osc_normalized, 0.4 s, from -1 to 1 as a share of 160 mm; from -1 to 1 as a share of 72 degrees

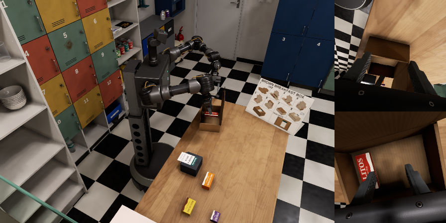R 488 5 121, 33 -1 -94, -2 -100 0, 55. L 487 248 145, 0 -58 -81, 100 1 0, 70. Base. Camera 474 -1444 1305, -18 75 -64, 98 20 -3

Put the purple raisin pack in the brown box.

[-0.026, -0.725, 0.026, -0.003, -0.020, -0.033, -0.09, 0.000, 0.000, 0.000, 0.000, 0.000, 0.000, -0.28, 0.000, 0.000, 0.000]
